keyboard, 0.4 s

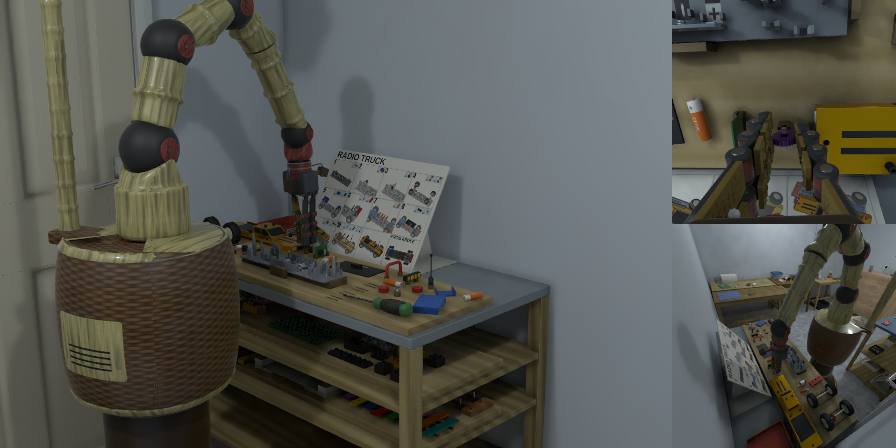R -93 630 2360, 5 100 -4, -69 6 72, 22. Camera 697, 0 25 97, 100 1 0

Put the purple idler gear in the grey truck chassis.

> a43 r27 s45 k5 j4 x22
